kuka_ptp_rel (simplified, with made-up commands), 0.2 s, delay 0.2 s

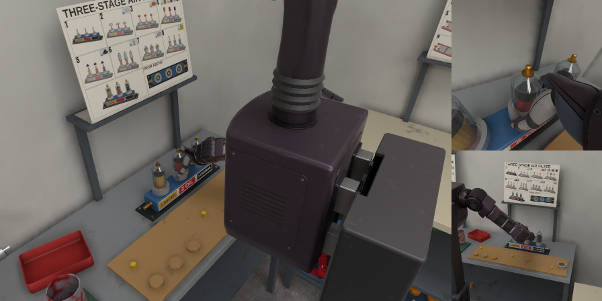R joints 17 44 -36 78 6 -38 109, 545 -336 88, 46 33 -83, 57 -82 -1, 52, tips 13 4 105, 20 68 105, 5 69 105, -9 36 47, -18 35 43. Torso joints 850. Base. Camera -91 410 852, 42 -70 -58, -85 -53 2

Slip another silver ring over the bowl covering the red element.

PTP_REL {A1 0.14, A2 -0.56, A3 -0.02, A4 -1.17, A5 -0.32, A6 0.76, A7 -0.09}
GRIP(37.4)
